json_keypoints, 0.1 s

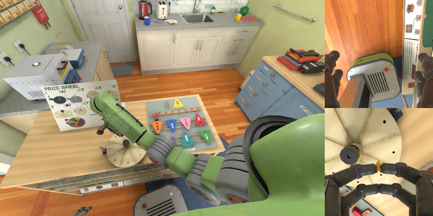R 495 117 972, 1 0 -100, 76 65 0, 3, tips 18 -9 130, 18 9 131, -18 5 129, -18 -6 129. L 164 427 685, 0 0 -100, 95 -30 0, 126, tips 18 74 147, 18 -74 147, -18 -74 147, -18 74 147. Base. Head -20 52. Camera 103 11 1616, 58 -23 -79, -34 -94 2
{"right": {"points": [494.0, 117.3, 1092.0, 486.4, 109.3, 972.0, 503.6, 124.1, 972.0], "thumb": [18.3, -9.3, 129.8], "index": [18.4, 9.5, 130.6], "middle": [-18.4, 5.4, 129.3], "ring": [-18.4, -6.2, 129.3]}, "left": {"points": [163.3, 426.8, 805.0, 233.3, 404.6, 685.2, 94.2, 449.2, 684.7], "thumb": [18.4, 74.0, 146.6], "index": [18.4, -74.1, 146.5], "middle": [-18.4, -74.0, 146.6], "ring": [-18.4, 74.1, 146.5]}, "base": [0.0, 0.0, 0.000], "head": [-0.348, 0.910]}

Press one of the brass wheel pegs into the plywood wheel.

{"right": {"points": [467.5, 160.3, 1076.2, 459.4, 155.4, 956.2, 476.2, 166.3, 956.3], "thumb": [18.3, 1.0, 123.2], "index": [18.4, -7.8, 119.4], "middle": [-18.4, -8.7, 119.6], "ring": [-18.4, 8.0, 119.6]}}
